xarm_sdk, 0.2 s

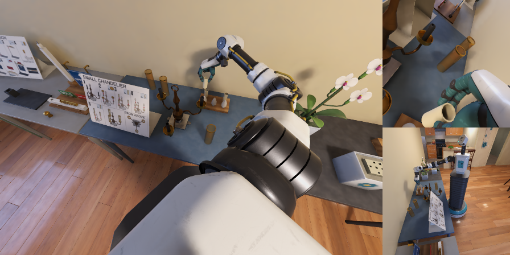R 444 -567 972, 0 0 -100, 89 46 0, 20, tips 15 30 124, 24 64 125, 6 64 125, -10 42 56, -22 42 51. Base. Head -44 57. Camera 49 -55 1473, 37 -37 -85, -70 -72 1
arm.set_servo_cartesian([443.6, -567.0, 971.9, -179.8, 0.2, 117.6])
arm.set_gripper_position(173)
arm.move_thumb(15.3, 29.5, 124.3)
arm.move_index(24.2, 64.0, 125.0)
arm.move_middle(6.3, 64.2, 125.0)
arm.move_ring(-9.8, 42.2, 56.2)
arm.move_little(-21.9, 41.8, 51.1)
base.move(0.0, 0.0, 0.0)
head.move(-44.3, 57.3)

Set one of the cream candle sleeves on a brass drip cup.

arm.set_servo_cartesian([432.9, -541.6, 988.1, -179.8, 0.1, 131.7])
arm.set_gripper_position(41)
arm.move_thumb(16.3, 40.4, 121.4)
arm.move_index(23.2, 58.3, 123.3)
arm.move_middle(6.1, 59.8, 123.5)
arm.move_ring(-10.6, 43.5, 55.5)
arm.move_little(-21.4, 41.1, 51.3)
